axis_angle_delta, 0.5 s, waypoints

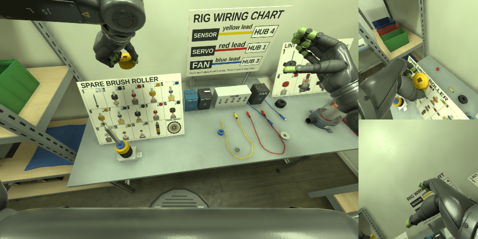R 410 -297 438, 46 89 0, 82 -42 39, 96, tips 15 -12 123, 21 106 124, 4 106 125, -13 107 122, -28 104 102. L 468 171 380, 43 -12 -90, -18 -98 5, 31, tips 15 -15 125, 15 -77 125, 6 -45 63, -10 -43 56, -22 -42 51. Base. Head 0 54. Camera 63 0 620, 58 0 -81, 0 -100 0

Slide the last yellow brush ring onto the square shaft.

right position: -0.1 -0.1 0.0
left position: -0.1 -0.1 0.1; rotation: 0.95 0.22 0.22 0.1; gripper: 1.5; thumb: 0.1 -1.3 -0.1; index: 0.1 1.3 -0.2; middle: 0.0 0.0 0.0; ring: 0.0 0.0 0.0; little: 0.1 0.1 0.1
base: -5.4 -3.8 13.6
head: -0.2 -0.1
